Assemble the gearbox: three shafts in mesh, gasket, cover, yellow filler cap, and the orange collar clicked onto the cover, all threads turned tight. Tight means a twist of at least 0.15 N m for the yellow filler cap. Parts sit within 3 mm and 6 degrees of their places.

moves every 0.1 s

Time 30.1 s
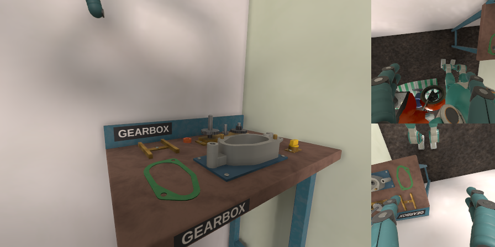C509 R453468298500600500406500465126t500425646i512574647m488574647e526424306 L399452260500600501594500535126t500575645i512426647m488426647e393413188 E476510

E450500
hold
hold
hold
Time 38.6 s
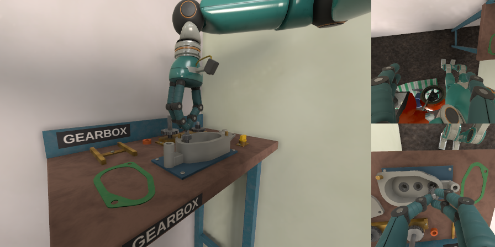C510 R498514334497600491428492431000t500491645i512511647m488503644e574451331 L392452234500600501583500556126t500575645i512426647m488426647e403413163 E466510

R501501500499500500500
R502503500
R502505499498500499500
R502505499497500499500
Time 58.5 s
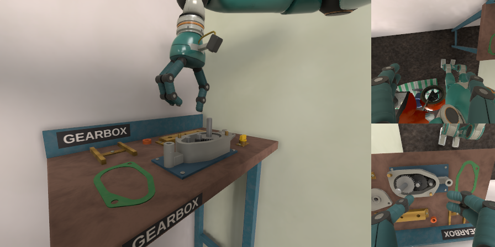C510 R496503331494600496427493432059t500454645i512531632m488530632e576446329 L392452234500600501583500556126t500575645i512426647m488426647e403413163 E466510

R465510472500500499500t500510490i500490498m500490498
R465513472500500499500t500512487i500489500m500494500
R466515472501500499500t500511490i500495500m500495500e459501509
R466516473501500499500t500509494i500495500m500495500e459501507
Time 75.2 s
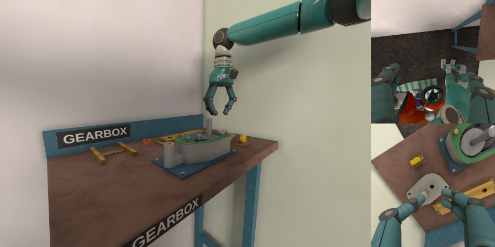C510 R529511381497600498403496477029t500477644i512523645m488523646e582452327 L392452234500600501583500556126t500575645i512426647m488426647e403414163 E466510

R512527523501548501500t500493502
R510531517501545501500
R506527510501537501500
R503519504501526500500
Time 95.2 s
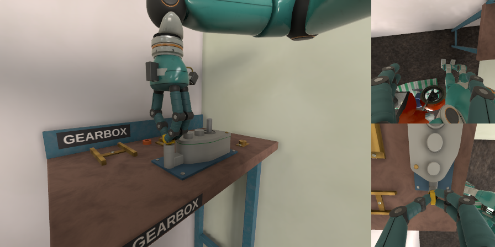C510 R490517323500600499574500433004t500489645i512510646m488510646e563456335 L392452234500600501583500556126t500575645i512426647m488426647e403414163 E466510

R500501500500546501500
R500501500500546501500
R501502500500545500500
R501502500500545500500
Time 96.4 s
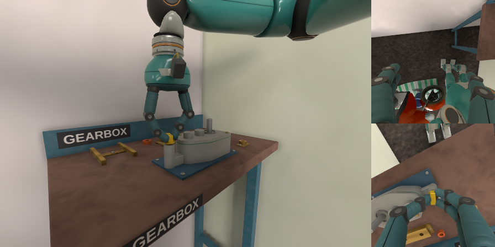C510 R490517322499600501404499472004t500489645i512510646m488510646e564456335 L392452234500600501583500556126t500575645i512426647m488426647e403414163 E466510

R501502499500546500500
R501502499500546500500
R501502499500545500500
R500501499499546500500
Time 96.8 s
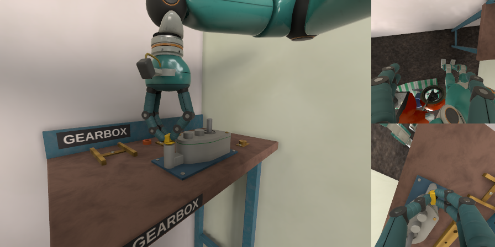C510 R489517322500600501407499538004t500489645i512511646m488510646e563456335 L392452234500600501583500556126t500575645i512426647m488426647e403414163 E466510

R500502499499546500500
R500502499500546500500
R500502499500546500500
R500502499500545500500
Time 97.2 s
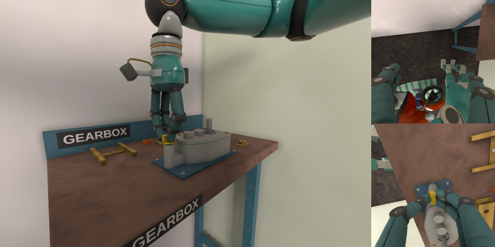C510 R489517322500600501452499588004t500489645i512511646m488510646e562456335 L392452234500600501583500556126t500575645i512426647m488426647e403414163 E466510

R500501499500545501500
R500501499499546501500
R500502499499546500500
R500501499499546500500
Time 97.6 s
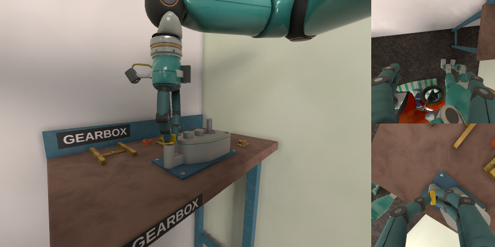C510 R489517322500600501518499598004t500489645i512511646m488510646e562456335 L392452234500600501583500556126t500575645i512426647m488426647e403414163 E466510

R500501499500545500500
R500501500500545500500
R500502500500545500500
R500502500500544501500
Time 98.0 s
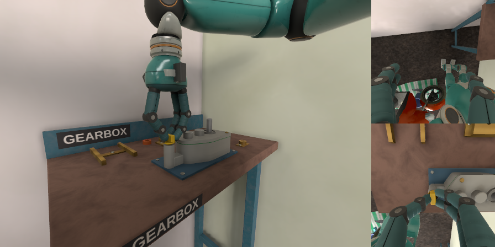C510 R489517323501600501575499566004t500489645i512511646m488510646e562456335 L392452234500600501583500556126t500575645i512426647m488426647e403414163 E466510

R500501500500539501500
R500501500499527500500
R500501500499513500500
hold
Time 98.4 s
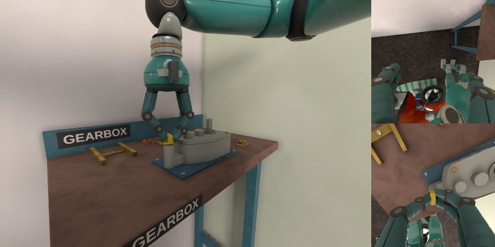C510 R489517323500600500592500538004t500489645i512511646m488510646e563456335 L392452234500600501583500556126t500575645i512426647m488426647e403414163 E466510

hold
R500498499t500520490i500484493m500482491e499491498
R499497499t500509497i500493498m500492497e499484497
R499497498t500499500i500501500m500501500e499486497
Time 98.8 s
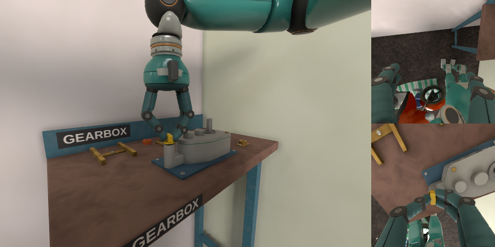C510 R489517322501600500593500538006t500488645i512511647m488511647e562453335 L392452234500600501583500556126t500575645i512426647m488426647e403413163 E466510

R499497498501499501500t500498500i500502500m500502500e501495499
R500498499501495501500t500497499i500502499m500502499e501498499
R500499499500490500500t500496499i500503499m500503499
R500500500500484499500t500490500i500510499m500510499
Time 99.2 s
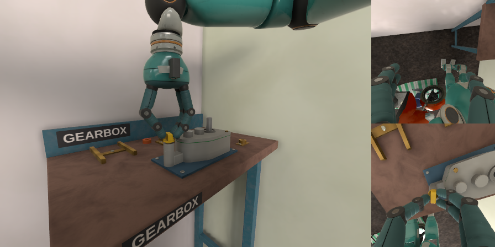C510 R489515322500600500588500547013t500484645i512515646m488514646e562451334 L392451235500600501583500556126t500575645i512426647m488426647e403413163 E466510

R499498500500480500500t500490501i500512500
R500500500500474500500i500509500m500508500
R501500500500468500500i500503500
R501500500500459500500m500502501
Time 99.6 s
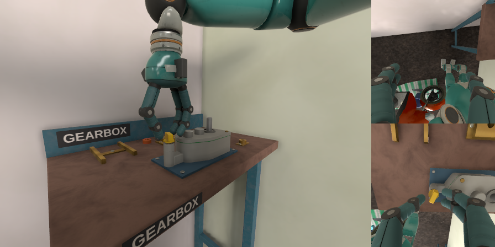C510 R489515322500600500560500580031t500476646i512525646m488523646e563452335 L392451235500600501583500556126t500575645i512426647m488426647e403413163 E466510

R500500500500451499500t500499500
R500501500500447499500
R500500500500446500500e500501500
R501500500500446500500
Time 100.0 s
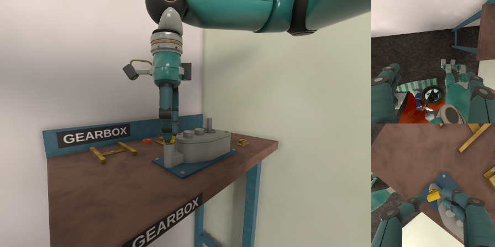C510 R489515322500600500487499599032t500475646i512524646m488524647e563454335 L392451234500600501583500556126t500575645i512426647m488426647e403413163 E466510

R501500500500446499500
R500501500500446499500
R500500501500447500500e501502500
R500500500500447500500
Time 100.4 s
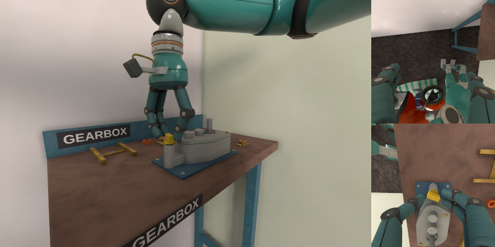C510 R490516322500600500420500560032t500475646i512524646m488524647e563455335 L392452234500600501583500556126t500575645i512426647m488426647e403414163 E466510

R500500500500446499500
R500500500500446499500e498500500
R500500501500446499500
R500500501500446500500
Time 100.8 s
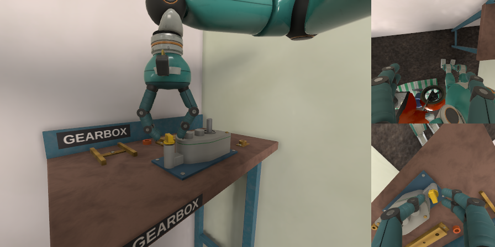C510 R490516322500600501401500484032t500475646i512524646m488524647e563456335 L392452234500600501583500556126t500575645i512426647m488426647e403414163 E466510

R500500500500446500500
R500500500500446499500
R500500500500446499500
R500500500500446500500e500501501
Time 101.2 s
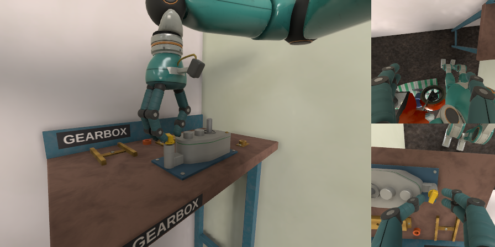C510 R489516322500600500443500418032t500475646i512524646m488524647e563458335 L392452234500600501583500556126t500575645i512426647m488426647e403414163 E466510

R500500500500446500500
R499500500500446499500
R499500500500446499500e499502501
R500500500500446500500
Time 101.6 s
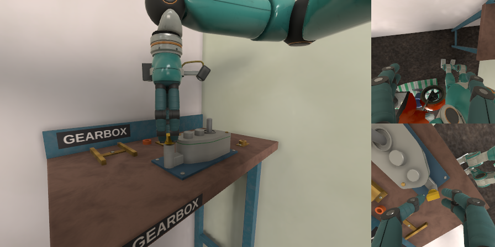C510 R489516322500600500519500402032t500475646i512524646m488524647e563459336 L392452234500600501583500556126t500575645i512426647m488426647e403414163 E466510

R500500500500446500500
R500500500500446499500
R499500500500446499500e500500501
R499500500500446500500
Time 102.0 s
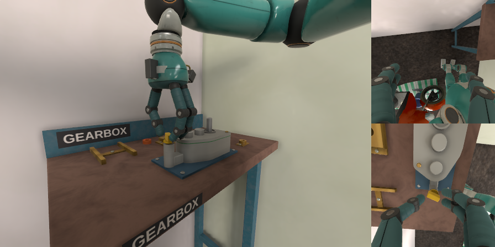C510 R489516322500600500578500438032t500475646i512524646m488524647e562460336 L392452235500600501583500556126t500575645i512426647m488426647e403413163 E466510

R500500500500448500500
R500500500500455500500
R500500499500464500500
R500500500500480500500
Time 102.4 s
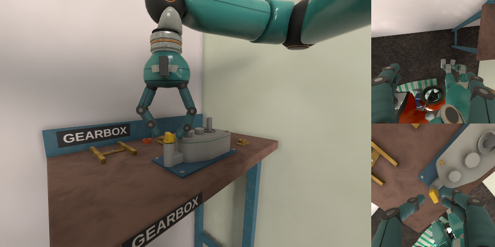C510 R489515322500600500600500503032t500475646i512524646m488524647e562461336 L392451235500600501583500556126t500575645i512426647m488426647e403413163 E466510

R500500500500493500500
R500500500
hold
Rt500505500i500497501m500495500
R501502500t500506500i500496501m500494500
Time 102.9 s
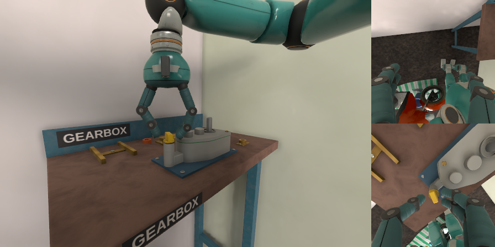C510 R489515322500600500600500506029t500477646i512523647m488522647e563461336 L392451235500600501583500556126t500575645i512426647m488426647e403413163 E466510

R502504500i500496500
Rt500506500i500494500m500494500
Rt500506500i500494500m500494500
Rt500506500i500495500m500494500
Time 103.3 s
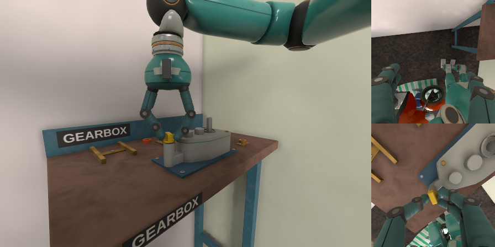C510 R490516322500600500600500506015t500484646i512517647m488516647e563461336 L392451235500600501583500556126t500575645i512426647m488426647e403413163 E466510

Rt500506500i500494500m500494500
R500500501t500501500i500494500m500499500
Ri500494500m500499499
Ri500494500
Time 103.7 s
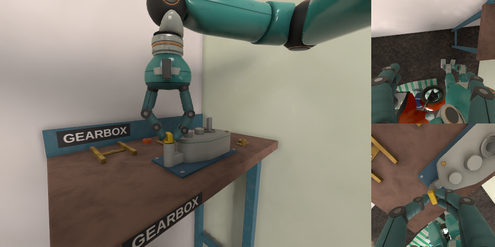C510 R490516322500600500600500506011t500485646i512511647m488515647e563461336 L392451235500600501583500556126t500575645i512426647m488426647e403413163 E466510

R500500500500502500500i500494500
R500500500500514500500i500494499e500495499
R500501500500527500500t500511496i500493497m500492497 Le500498499
R500501500500541500500t500512495i500493496m500491497e500498500
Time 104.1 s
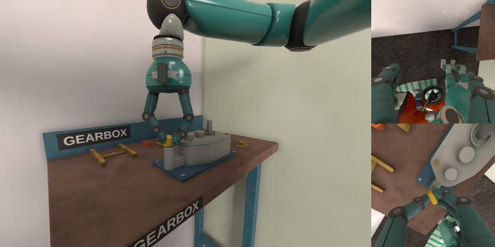C510 R490518322500600500599500485009t500486646i512507647m488516647e563462336 L392453234500600501583500556126t500575645i512426647m488426647e403414163 E466509

R500501500500550500500t500512495m500489496
R500500500500555500500t500513495i500494497
R500501500500556500500i500493497m500489496e500497500
R500501500500555500500t500514495i500492497m500488496
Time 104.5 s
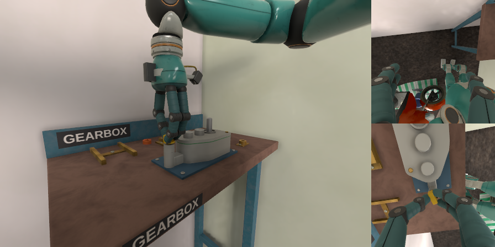C510 R489517322500600500552500414007t500487646i512507646m488515647e563460336 L392452234500600501583500556126t500575645i512426647m488426647e403413163 E466510

R500500500500556500500t500514494i500491496m500487496
R500500500500556500500t500515493m500487495e501496500
R500501500501556500500t500516493i500490496m500486495
R500501500501555500500t500516492i500489495m500485494
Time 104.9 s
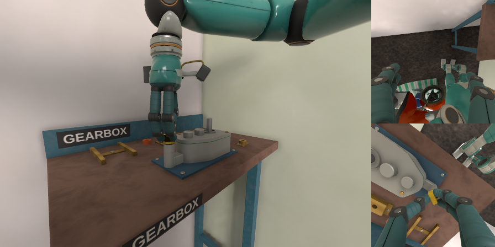C510 R489517322501600501472501404006t500487646i512507646m488515647e562459336 L392452234500600501583500556126t500575645i512426647m488426647e403413163 E466510

R500500500500555500500e500496500
R501501500500556501500t500518491i500488494m500484493
R501501500500556500500
R500500500500555500500t500519491i500487494m500483493
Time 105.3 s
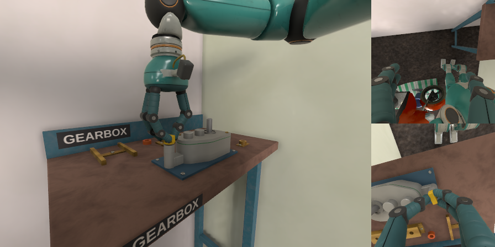C510 R489517322501600500411501455006t500488645i512507646m488514647e563458336 L392452234500600501583500556126t500575645i512426647m488426647e403413163 E466510

R500500500500556500500e500497500
R501500500500556500500t500521489i500486493m500482492
R501500500500556500500
R501500500500556500500t500522489i500485493m500480492e501495499 Le500501500
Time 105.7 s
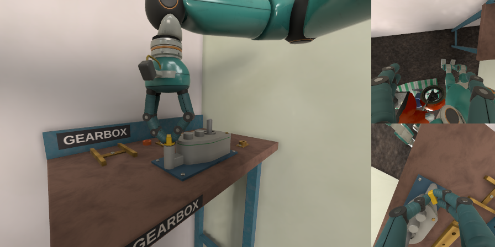C510 R489518322501600499407501536006t500488645i512507646m488514647e563458335 L392453234500600501583500556126t500575645i512426647m488426647e403414163 E466510

R501500500501555500500t500523488i500484492m500480491
R500500500501555500500
R500500500500555501500t500524487i500483491m500478490
R501500500500556501500e503497499
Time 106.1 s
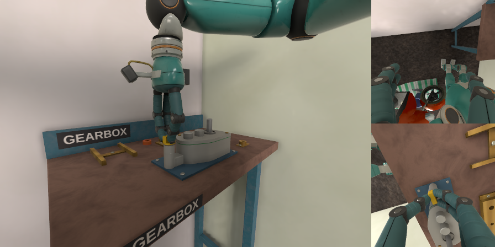C510 R490518323500600500463500593006t500488645i512507646m488514647e563456335 L392452234500600501583500556126t500575645i512426647m488426647e403414163 E466510

R501500500500556500500
R500500500500555500500e501495499
R500500500500555500500
R500500500501555500500
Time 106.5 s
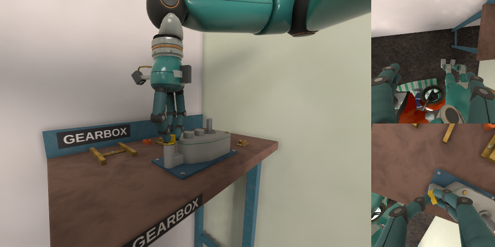C510 R490517323500600499533501594005t500488645i512507646m488514647e563454335 L392452234500600501583500556126t500575645i512426647m488426647e403414163 E466510

R500500500501554500500
R501500500500547500500e500496499
R501500500500536501500
R500500500500520500500
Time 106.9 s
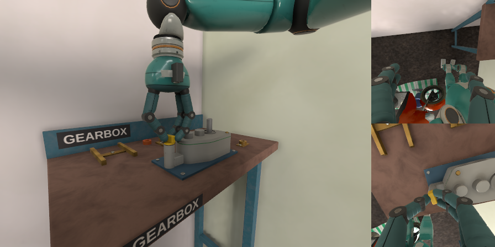C510 R490517322500600500587500550005t500488645i512507646m488514646e563453335 L392452234500600501583500556126t500575645i512426647m488426647e403413163 E466510

R500500500500507500500
hold
hold
R500498500t500513495i500491497m500489496
R500497500t500499500i500499500m500499500
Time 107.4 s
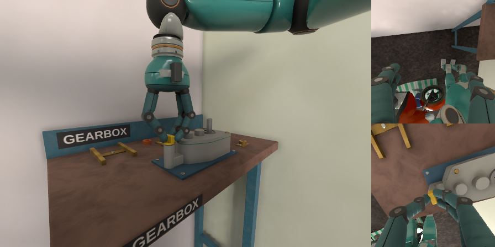C510 R490517322500600500588500547006t500487646i512507646m488514647e563453335 L392452234500600501583500556126t500575645i512426647m488426647e403413163 E466510

R500497500t500499500i500501500m500501500
Rt500498499i500503499m500503499
R499498499500496500500t500498499i500504499m500504499
R499499499500490500500t500493500i500512500m500508500
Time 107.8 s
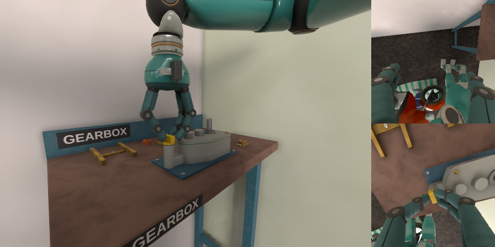C510 R490517322500600500587500549012t500485645i512510646m488517646e563453335 L392452234500600501583500556126t500575645i512426647m488426647e403413163 E466510

R500500500500484500500t500490500i500514500m500509500
R500500500500480500500m500505500
R500500500500475500500i500506500
R500500500500469500500
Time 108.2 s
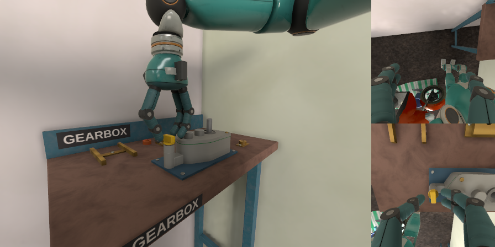C510 R489516322500600500564500576031t500475645i512523646m488524646e563454335 L392452234500600501583500556126t500575645i512426647m488426647e403413163 E466510

R501501500500460500500e500498499
R501500500500452500500
R500500500500449499500
R500500500500449499500
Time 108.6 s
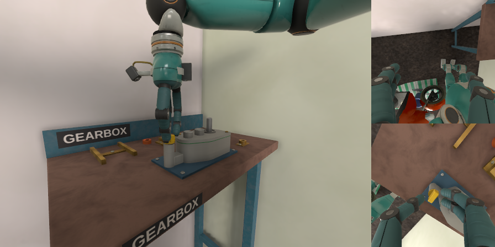C510 R489516322500600500500500600032t500475645i512523646m488524646e563454335 L392452234500600501583500556126t500575645i512426647m488426647e403413163 E466510

R500500500500448500500
R501500500500448500500
R501500500500448500500e502501500
R500500500500449500500
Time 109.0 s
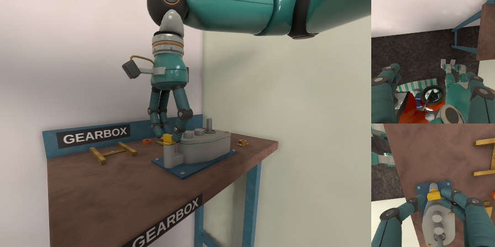C510 R490516322500600500430500572032t500475645i512523646m488524646e563455335 L392452234500600501583500556126t500575645i512426647m488426647e403413163 E466510

R500500500500448500500
R500501500500448499500
R500500501500448499500e498500500
R500500501500448500500
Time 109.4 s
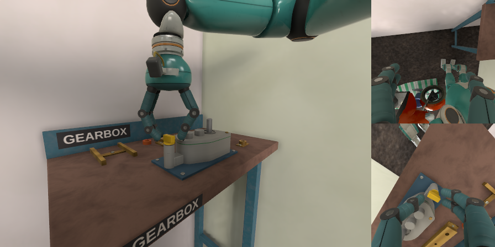C510 R490517322500600500400500503032t500475645i512523646m488524646e563457335 L392452234500600501583500556126t500575645i512426647m488426647e403413163 E466510

R500500500500448500500
R500500500500450500500
R500500500500456500500
R500500500500465500500
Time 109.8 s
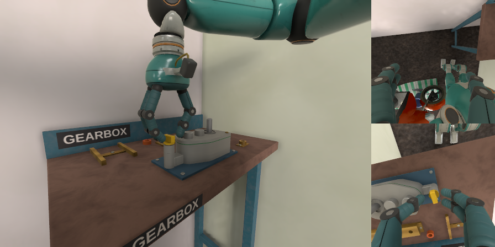C510 R490517322500600500421500439032t500475645i512523646m488524646e564458335 L392452234500600501583500556126t500575645i512426647m488426647e403413163 E466510

R500500500500480499500
hold
R500500500500499500500
R500500500
hold
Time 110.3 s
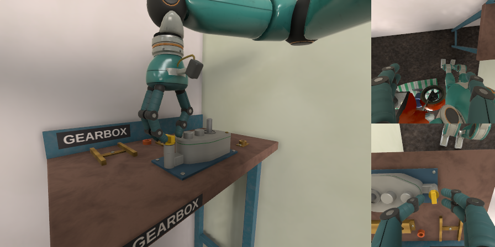C510 R490517322500600500429500430032t500475645i512523646m488524646e563459335 L392452234500600501583500556126t500575645i512426647m488426647e403413163 E466510

Rt500504500i500497500m500496500
R499501500t500505500i500496500m500495500
R499503499
R499503499t500505500i500496500m500495500
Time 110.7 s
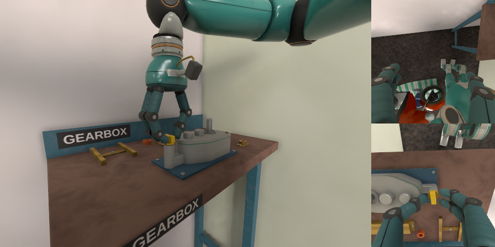C510 R490517322500600500429500430024t500479645i512520646m488520646e563459336 L392452234500600501583500556126t500575645i512426647m488426647e403413163 E466510

Rt500505500i500496500m500495500
hold
Rt500505500i500496500m500495500
Rt500505500i500496500m500495500
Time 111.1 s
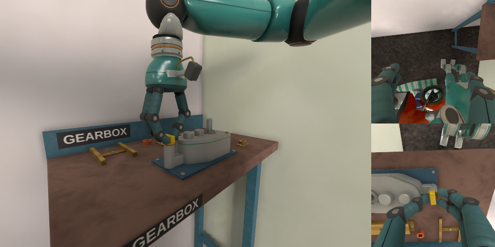C510 R489517322500600500429500430013t500485645i512516646m488514646e563459336 L392452234500600501583500556126t500575645i512426647m488426647e403413163 E466510

Rm500495500
Rt500499500i500496500m500495500
R500500500500502500500t500499500i500496501m500500499
R500500500500514500500m500500499e500496500
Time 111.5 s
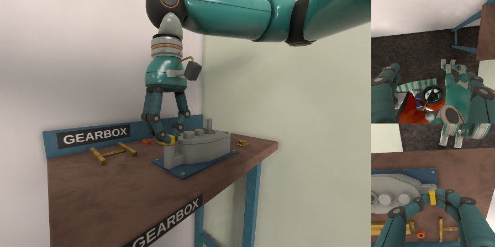C510 R489517322500600500426500432010t500485646i512511647m488512647e563459336 L392452234500600501583500556126t500575645i512426647m488426647e403413163 E466510

R500500500500527500500i500496500
R500500501501539501500i500494500
R500500501501546501500i500494500m500499500
R500500501500549500500t500505498i500497498m500496498e500497500
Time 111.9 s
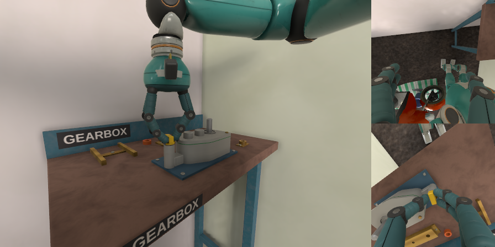C510 R489517322499600501401499485009t500485646i512508648m488514647e563458335 L392452234500600501583500556126t500575645i512426647m488426647e403413163 E466510

R501501501499549500500t500515494i500491495m500489496
R501501501500550500500t500523488i500484491m500481492
R501500500500550500500t500521489i500485492m500483492e500496499 Le500501500
R500500500500550500500t500522489i500482491m500481492
